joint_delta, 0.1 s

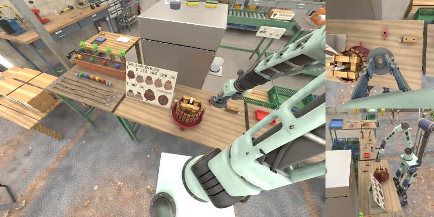R joints 52 14 29 127 7 23 -36, 458 -147 1028, 34 3 -94, 10 -99 1, 38. Torso joints 416. Base. Camera -9 145 1540, 56 8 -82, 14 -99 0

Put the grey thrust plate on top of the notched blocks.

R496473557485527556441462 B500500500
